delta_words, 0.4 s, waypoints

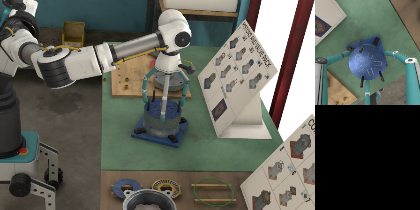R 95 817 1297, 0 100 1, -89 0 -45, 126, tips 0 -69 199, 60 34 200, -61 35 200. Base. Camera 908, 5 53 85, 100 -9 0

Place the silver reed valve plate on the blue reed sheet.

R up 10 open 8t500496500i504502500m497502500 B500500500
